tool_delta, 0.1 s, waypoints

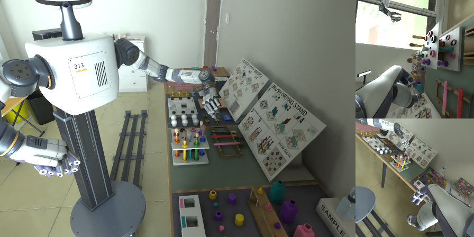R -312 406 429, -6 98 16, 93 0 36, 33, tips 16 23 124, 24 71 125, 6 71 125, -10 40 66, -21 39 59. L 183 527 920, 50 71 -50, 52 21 83, 8, tips 15 -30 125, 16 -63 126, 6 -43 73, -10 -41 65, -21 -39 59. Base. Camera 680, 0 51 86, 100 1 0

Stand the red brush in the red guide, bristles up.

R500500500500500500501i500500500m500500500r500500500l500500500 L486540535487530479501t500500500i500500500m500500500r500500499l500500500 B500500500
